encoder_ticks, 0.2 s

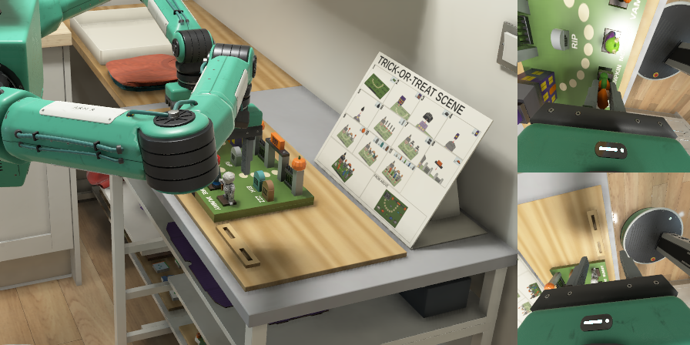R joints 101 42 -94 117 -82 89 -31, 499 -153 982, 0 0 -100, -97 -26 0, 60. L joints 101 50 -109 125 90 -78 -1, 462 204 895, -1 1 -100, -96 -26 0, 20. Torso joints 578. Base. Camera 294 -1576 1709, 16 88 -45, 99 -16 5
3193,2529,979,3379,1116,3062,1699,60,3201,2615,810,3467,3075,1158,2037,20,578,0,0,2048

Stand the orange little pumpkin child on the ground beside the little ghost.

3193,2529,979,3379,1116,3062,1699,60,3190,2613,806,3466,3064,1166,2040,0,578,0,0,2048
